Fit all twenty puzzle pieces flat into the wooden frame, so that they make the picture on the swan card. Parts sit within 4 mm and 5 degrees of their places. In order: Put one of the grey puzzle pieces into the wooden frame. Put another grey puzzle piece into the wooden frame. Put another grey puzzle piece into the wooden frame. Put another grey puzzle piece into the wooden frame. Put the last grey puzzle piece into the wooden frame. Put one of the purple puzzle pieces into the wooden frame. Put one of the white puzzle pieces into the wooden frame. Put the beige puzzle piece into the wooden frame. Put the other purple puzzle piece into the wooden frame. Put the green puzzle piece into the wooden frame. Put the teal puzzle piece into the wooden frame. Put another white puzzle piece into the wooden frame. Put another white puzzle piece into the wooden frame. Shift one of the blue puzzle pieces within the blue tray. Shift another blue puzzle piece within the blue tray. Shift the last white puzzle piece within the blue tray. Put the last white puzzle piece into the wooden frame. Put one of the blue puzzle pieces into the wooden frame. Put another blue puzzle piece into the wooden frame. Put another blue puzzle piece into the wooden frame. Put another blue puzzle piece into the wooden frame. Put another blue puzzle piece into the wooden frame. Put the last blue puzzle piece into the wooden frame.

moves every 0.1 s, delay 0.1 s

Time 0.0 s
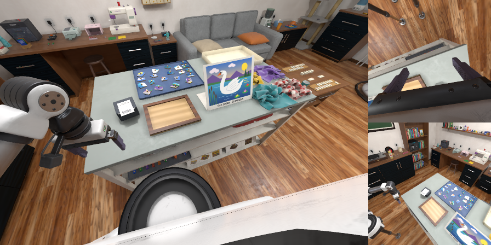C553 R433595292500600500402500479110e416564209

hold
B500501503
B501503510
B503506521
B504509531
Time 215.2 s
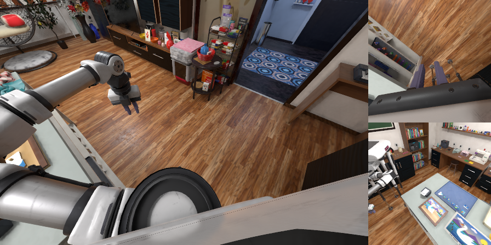C553 R439607346500600500596500527024e411546261

B519479535
B521476539
B524473543
B526471547
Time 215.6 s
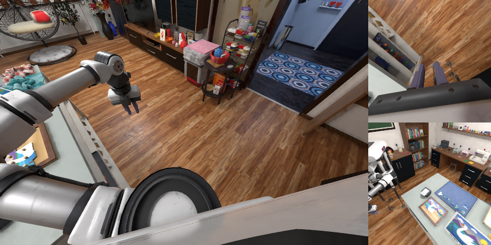C553 R439607346500600500596500527024e411546261

B528470551
B530468555
B532466558
B534464560
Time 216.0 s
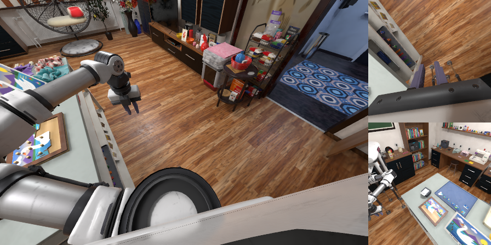C553 R439607346500600500596500527024e411546261

B535462563
B536461566
B538460568
B539459569
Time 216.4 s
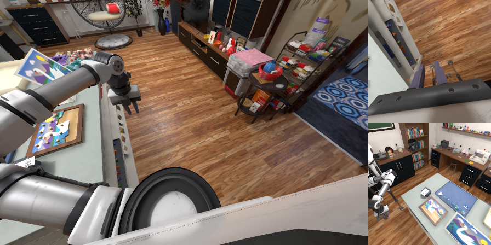C553 R439607346500600500596500527024e411546261

B539458570
B540458571
B541458572
B541458572
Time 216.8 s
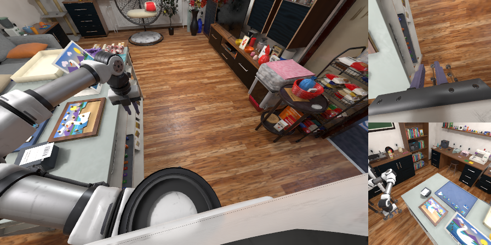C553 R439607346500600500596500527024e411546261

B540458572
B540458571
B539458571
B539459570
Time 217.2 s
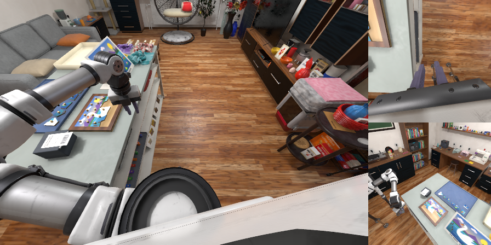C553 R439607346500600500596500527024e411546262

B538460568
B537461565
B535462563
B534464561
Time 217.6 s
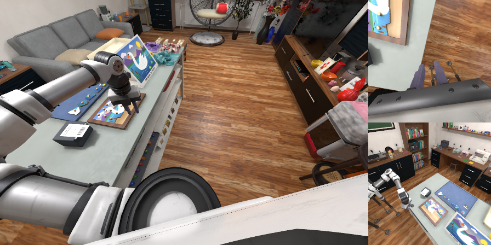C553 R439607346500600500596500527024e411546261

B532465559
B530467555
B528469552
B526471548
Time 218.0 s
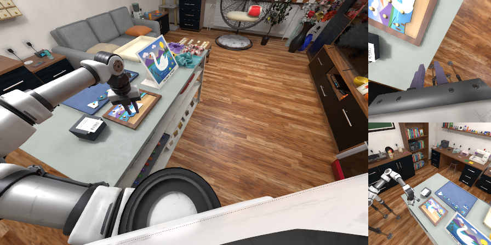C553 R439607346500600500596500527024e411546261

B524474544
B522476540
B520478536
B517481531
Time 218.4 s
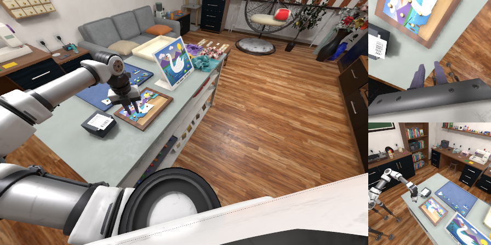C553 R439607346500600500596500527024e411546261

B514484526
B511487521
B509490517
B506493512
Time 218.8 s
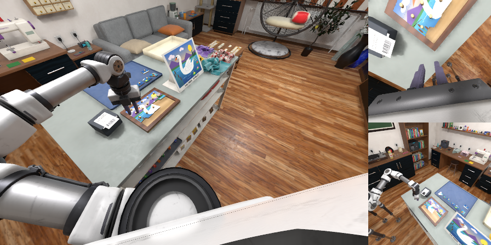C553 R439607346500600500596500527024e411546261

B503496507
B501498502
B502497501
B503494503
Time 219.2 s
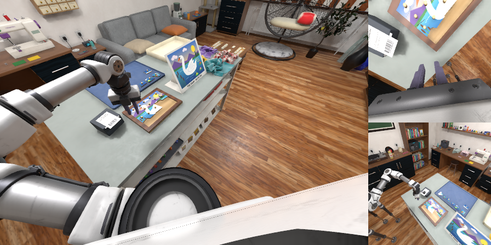C553 R439607346500600500596500527024e411546261

B505491506
B507488508
B510484510
B511481511
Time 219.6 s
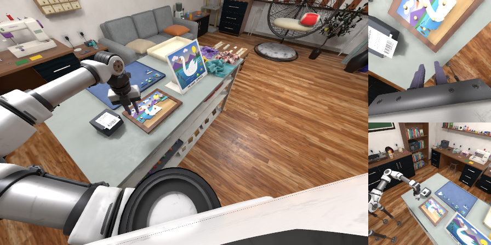C553 R440607346500600500596500527024e411546261

B513478513
B515476515
B516473517
B517471518
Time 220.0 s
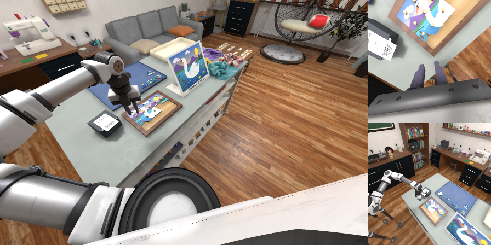C553 R440607346500600500596500527024e411546261

B519468520
B521466521
B522464522
B523462524
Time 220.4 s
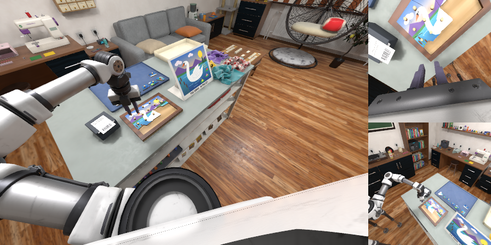C553 R439607346500600500596500527024e411546261

B524461525
B525459525
B526458526
B526457527
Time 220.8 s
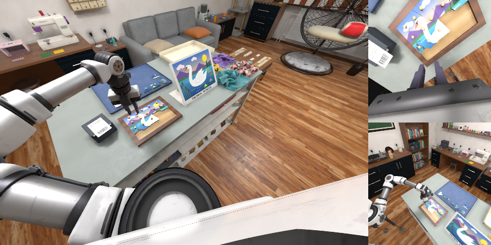C553 R439607346500600500596500527024e410546260

B526457527
B527456527
B527456528
B527456528
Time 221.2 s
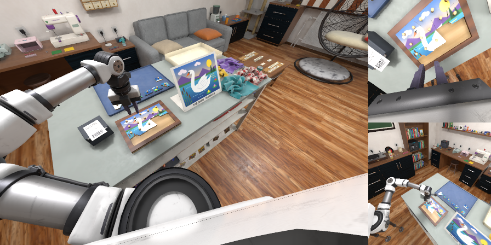C553 R439607346500600500596500527024e411546261

B527456527
B526457527
B526458527
B525459526
